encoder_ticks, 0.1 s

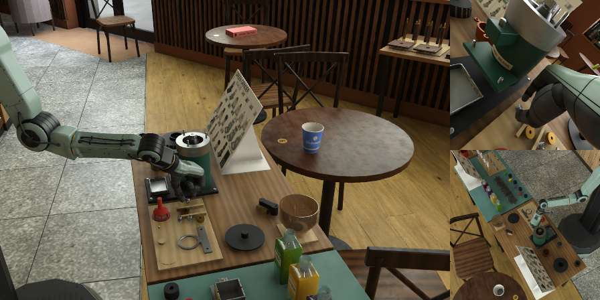R joints 22 12 78 28 -65 -51, 618 -112 841, 0 0 -100, 92 38 0, 12, tips 19 34 149, 21 78 150, 8 53 90, -13 48 80. Torso joints 777. Base. Camera 446 -1311 1680, 21 85 -49, 97 -25 -1
2303,2190,2940,2367,1304,1467,12,19,34,149,21,78,150,8,53,90,-13,48,80,777,0,0,2048

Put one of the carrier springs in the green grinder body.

2303,2191,2917,2371,1325,1456,11,19,35,149,21,78,150,7,53,89,-13,48,80,777,0,0,2048
